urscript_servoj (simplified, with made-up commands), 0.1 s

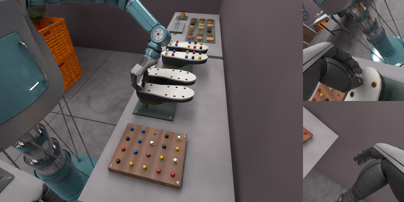R joints 30 35 -29 137 24 -107 46, 407 -196 240, 0 0 -100, 100 0 0, 96, tips 15 -12 123, 21 106 124, 4 106 125. L joints 80 63 -104 87 124 -70 -108, 371 325 122, 0 0 -100, 48 88 0, 7, tips 15 -36 124, 25 -56 125, 6 -59 125. Torso joints 401. Base. Camera 627 -218 586, -26 68 -68, 94 34 -1
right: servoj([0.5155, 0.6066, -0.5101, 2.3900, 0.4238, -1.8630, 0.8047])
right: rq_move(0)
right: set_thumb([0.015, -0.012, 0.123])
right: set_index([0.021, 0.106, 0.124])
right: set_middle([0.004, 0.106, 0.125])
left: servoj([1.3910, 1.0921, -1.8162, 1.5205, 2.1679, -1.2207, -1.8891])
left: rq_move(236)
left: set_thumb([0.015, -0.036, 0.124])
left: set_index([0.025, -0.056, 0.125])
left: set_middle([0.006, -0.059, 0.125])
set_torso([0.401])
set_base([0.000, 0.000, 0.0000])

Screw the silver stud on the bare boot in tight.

right: servoj([0.5143, 0.6076, -0.5084, 2.3907, 0.4253, -1.8618, 0.8046])
left: servoj([1.3997, 0.9399, -1.8060, 1.4295, 2.0501, -1.4855, -2.2107])
left: rq_move(255)
left: set_thumb([0.015, -0.053, 0.118])
left: set_index([0.022, -0.047, 0.122])
left: set_middle([0.006, -0.049, 0.120])
set_base([0.000, 0.000, -0.0001])
